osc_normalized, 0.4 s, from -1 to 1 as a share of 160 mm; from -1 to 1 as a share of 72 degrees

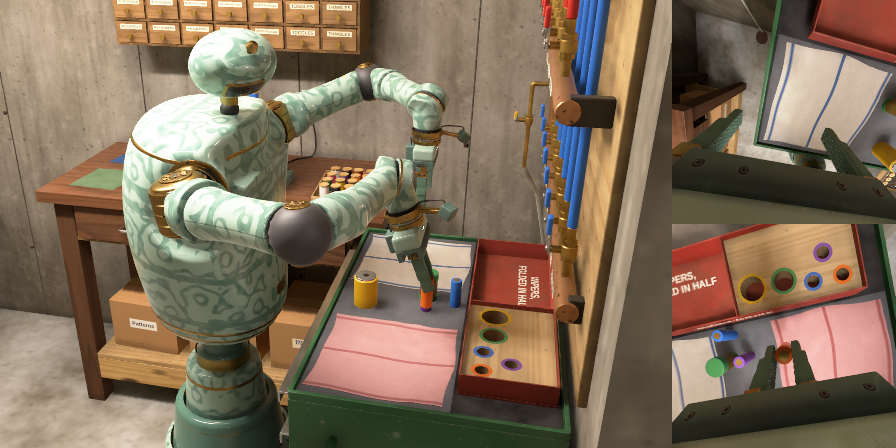R 478 -132 120, 35 1 -94, 0 -100 0, 21. L 422 260 140, 0 0 -100, 0 -100 0, 110. Base. Camera 587 -1311 771, -21 89 -41, 97 23 -1

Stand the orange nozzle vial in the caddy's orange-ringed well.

[0.358, -0.418, 0.001, 0.000, 0.000, 0.000, 0.67, 0.000, 0.000, 0.000, 0.000, 0.000, 0.000, -1.00, 0.000, 0.000, 0.000]
